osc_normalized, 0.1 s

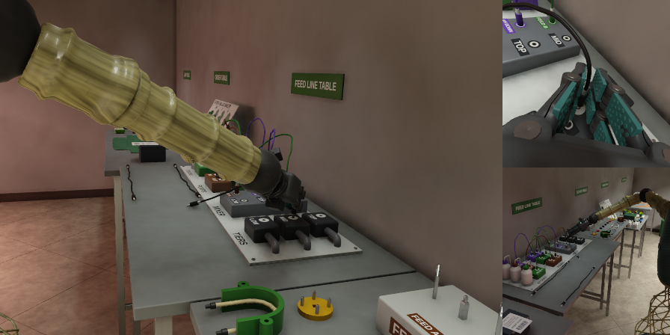R 824 -545 92, 77 44 -46, 50 -86 0, 12. Camera 214 -1279 378, 54 82 -22, 84 -54 4

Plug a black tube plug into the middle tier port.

[0.000, 0.001, -0.003, 0.000, 0.000, 0.000, 0.82]
